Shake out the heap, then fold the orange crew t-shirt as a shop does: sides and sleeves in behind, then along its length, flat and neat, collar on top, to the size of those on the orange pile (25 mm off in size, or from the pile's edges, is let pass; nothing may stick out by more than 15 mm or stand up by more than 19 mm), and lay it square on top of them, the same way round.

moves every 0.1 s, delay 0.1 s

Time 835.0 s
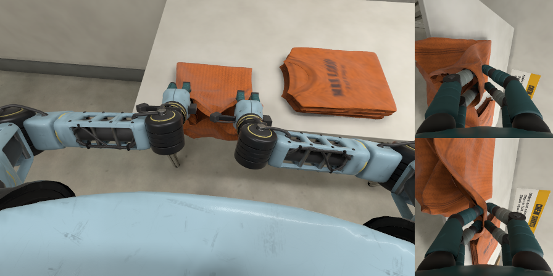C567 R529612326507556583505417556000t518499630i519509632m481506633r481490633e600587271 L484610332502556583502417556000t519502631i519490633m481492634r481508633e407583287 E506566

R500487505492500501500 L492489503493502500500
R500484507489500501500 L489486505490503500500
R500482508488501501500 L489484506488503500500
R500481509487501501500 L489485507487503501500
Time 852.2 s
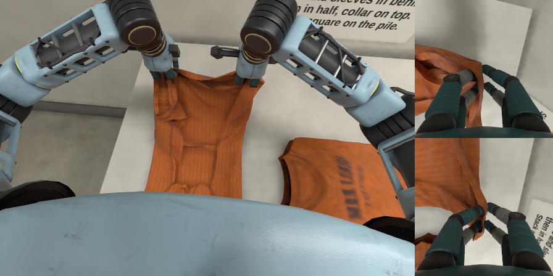C567 R528599341504592539509461592000t518499630i519510632m481506632r481490633e590575287 L476599346504592539508461592000t519502631i519491633m481492634r481507633e406569295 E506566

R500524521493500501500 L499524522493500501500
R500525520493500501500 L499525520492500501500
R501526519493500501500 L499526519493500501500
R501527519493500501500 L499526518493500500500
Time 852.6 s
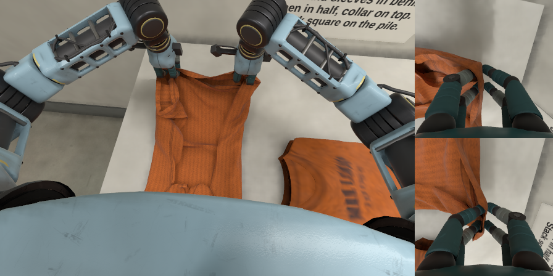C567 R528607348503595531509469595000t518500630i519510632m481506632r481490633e586575288 L475607353503595530509469595000t519502631i519491633m481492634r481507633e409570296 E506566

R501528517493499501500 L500527518493500500500
R500528516493499501500 L500527517493500501500
R501528515493500501500 L500528515493500501500
R501529514493500501500 L499528514493500501500
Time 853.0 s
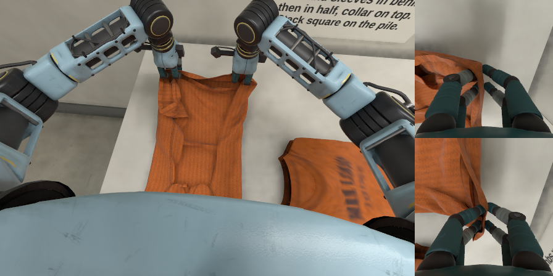C567 R528617354502598522509478597000t518500630i519510632m481506632r481489633e582576289 L475617359502598522509478597000t519502631i519491633m481492634r481507633e414572298 E506566

R501530514493500501500 L499529513493500501500
R501530513493500501500 L499530513493500501500
R501531513493500501500 L500530513493500500500
R500531512493500501500 L500531512493500500500
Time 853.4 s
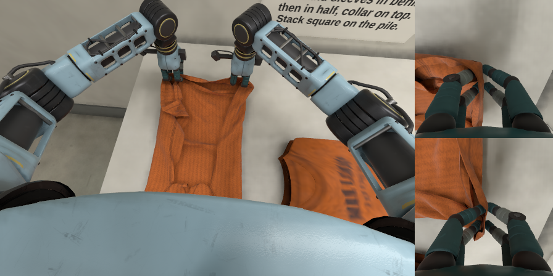C567 R528627359501599513509487599000t518500630i519510633m481506632r481489633e576577291 L474627363501599513509487599000t519502631i519491633m481492634r481507633e420574300 E506566

R501531510493500501500 L500530511494500500500
R500526508494500501500 L500526508495500501500
R501521505496500500500 L500520505496500501500
R501512502498500500500 L500512502
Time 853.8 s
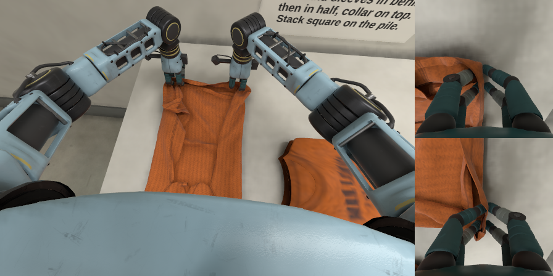C567 R528637362500600505510495599000t518500630i519510633m481506632r481489633e567576292 L474637367501600505509495599000t519502631i519491633m481492634r481507633e428575302 E506566

hold
hold
hold
hold
R500500499
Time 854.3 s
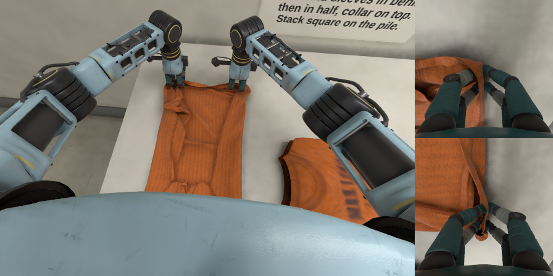C567 R528639363501600504510496599000t518500630i519510633m481506632r481489633e564575293 L474639368500600504509496600000t519502631i519491633m481492634r481507633e431575303 E506566

hold
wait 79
R501500501501500500500t501518489i500466478m500467478 L500500503501500500500t500479487i500535477m500537475r500466477
R501501505502499500500t501509494i500476486m500478486r500525485 L501501506502500500500t500488492i500524485m500526483r500477485
R501501507503499500500t501491500i500497495m500500496r500504495 L501501509503500500500t500507498i500503495m500503494r500499495
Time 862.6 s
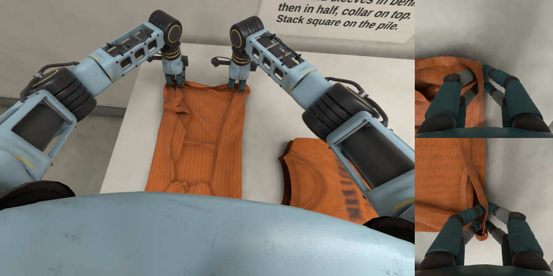C567 R528639363501600504510496599000t518500630i519510633m481506632r481489633e563575293 L474639368500600504509496599000t519503631i519491633m481492634r481507633e431575303 E506566

R502501508504500500500t500479501i500512498m500516499r500489498 L501501509504500500500t500519499i500487498m500487497r500515498
R502500508504500500500t500477502i500515499m500519500r500486499 L501500508504500500500t500521500i500483499m500483498r500518499
R502500508505500500500t500482501i500515501m500520500r500484500 L501500508504500499500t500517501i500483501m500483500r500518501
R501500508504500500500t500493500i500507500m500509500r500492500 L501500508504500499500t500507501i500492501m500492500r500509501
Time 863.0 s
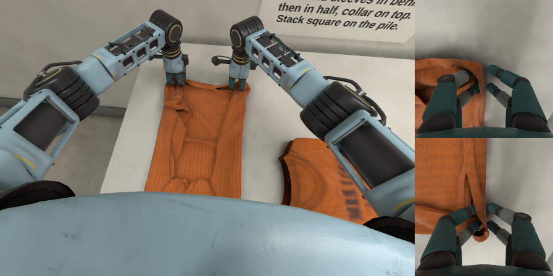C567 R528640366500600507509493599019t518482631i519517631m481516631r481483631e562574293 L475640371501600507509493599019t519518631i519483630m481484631r481516630e432575303 E506566

R501500508504500499500t500499500i500502500m500502500r500498500 L501500508505500500500t500501500i500498500r500502500
R501500508504500499500 L501500508505500500500
R501500508505500499500t500502499i500496499m500496499r500505499 L501500508504500500500r500499500
R502500507505500500500t500501500i500500501m500499500r500501500 L501500508504500499500
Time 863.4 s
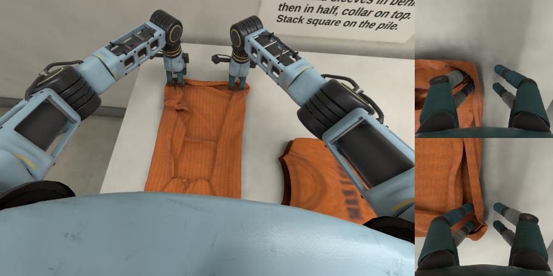C567 R528640369501599512509488599032t519475631i519524631m481525631r481475631e560573294 L475640374501599512509488599033t519525631i519476631m481475631r481524631e433575303 E506566

R502500507505500500500 L502499508504500499500
R502496508505500500500i500502500 L501496509505500500500
R501491509506500500500i500501500 L501491510506500500500
R501484509506500499500 L501484509507500500500
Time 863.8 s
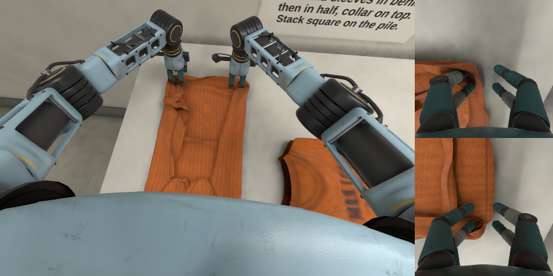C567 R529640372501599517509483598031t519476631i519524631m481524631r481476631e559573294 L475640378502599516509483598033t519525631i519476631m481475631r481524631e434575304 E506566

R502478507506500499500 L501477507507500499500
R502470503506500499500 L501470503507500499500
R501464498506500500500e524495501 L500464499506500499500
R500461493505500500500 L499461494
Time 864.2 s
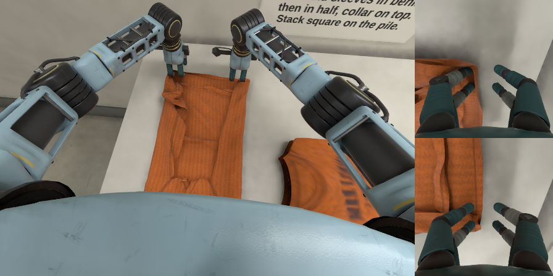C567 R529634376502597523509476597032t519476631i519524631m481524631r481476631e563572294 L476634381502597524509476597033t519525631i519476631m481475631r481524631e432573304 E506566

R500462490 L499462490
R500468488 L500468487
R500475487 L499475487
R499485490 L499485491
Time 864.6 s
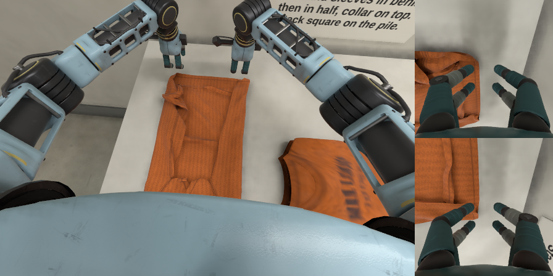C567 R529622374502596528509472596032t519476631i519524631m481524631r481476631e571571294 L475621379503596528509472596033t519525631i519476631m481475631r481524631e426571303 E506566

R500492494
hold
hold
hold
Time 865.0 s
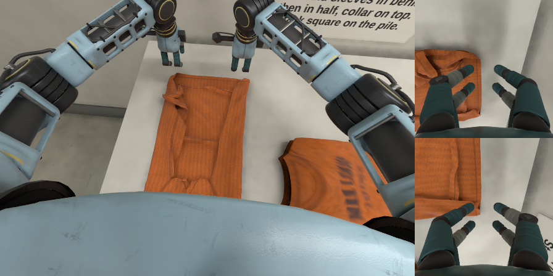C567 R529618371502596528509472596032t519476631i519524631m481524631r481476631e573570294 L475618377503596527509473596033t519525631i519476631m481475631r481524631e424570303 E506566

L501499498
R500499498500499500500 L500499497500499500500t500501500i500499500m500499500r500502500
R501499498500498499500 L497499496499496498500
R502499497499496499500 L494499493497491496500
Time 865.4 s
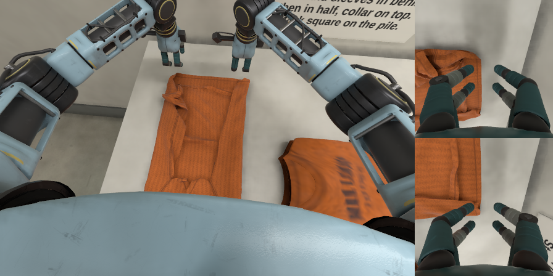C567 R529618371502596528508472596032t519476631i519524631m481524631r481476631e573570294 L475618376503596527508473596033t519525631i519475631m481475631r481525631e424570303 E506566

R503499496499493498500 L491499491495486494500
R504499495499491498500 L490499489494484492500
R505499495499491498500 L489500488493482491500
R505499495499491498500 L488500488493482491500
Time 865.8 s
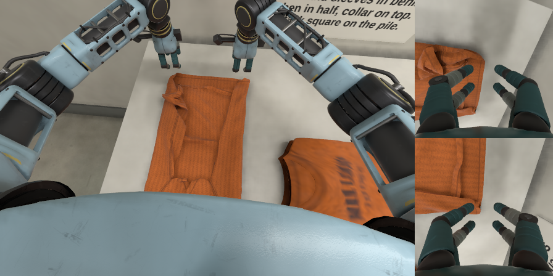C567 R530618370502596527500473596032t519476631i519524631m481524631r481476631e574570294 L472618374506597523492478597034t519525631i519475631m481475631r481526631e421571302 E506566

R504498495499491497500 L489500488493481491500
R505498495499490497500 L489500488493481491500
R505498495499490497500 L489500488493481491500
R505499495499490498500 L490500488493482491500
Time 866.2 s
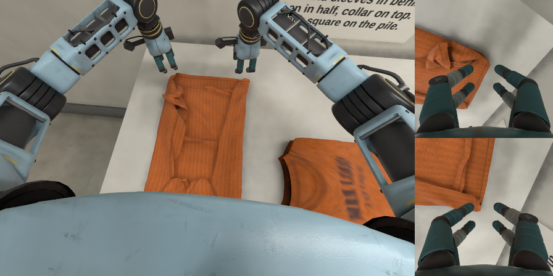C567 R531617369502597526489474596032t519476631i519524631m481524631r481476631e576570294 L469618370512598517469487594034t519525631i519475631m481475631r481526631e417573299 E506566

R505499495499490498500 L490500488493482491500
R506499495499491498500 L491501488493482491500
R506499495499491497500 L491501488493481492500
R506499495499491497500 L492501489493481491500
